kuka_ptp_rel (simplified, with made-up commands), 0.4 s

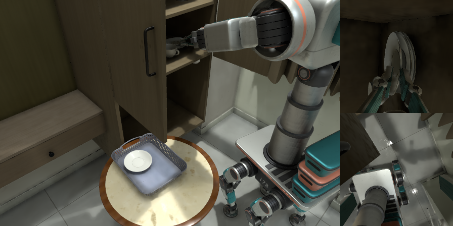R joints 106 51 -87 139 -109 112 -128, 330 -218 1110, 0 0 -100, 0 -100 0, 144. L joints 65 4 -93 48 18 -64 19, 848 122 894, 89 19 -42, -43 0 -90, 15. Torso joints 364. Camera -497 954 1588, 68 -37 -63, -48 -88 0

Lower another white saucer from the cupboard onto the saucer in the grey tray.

R: GRIP(144.0)
L: PTP_REL {A1 -0.32, A2 -0.53, A3 1.04, A4 -0.81, A5 -0.23, A6 -0.32, A7 1.83}
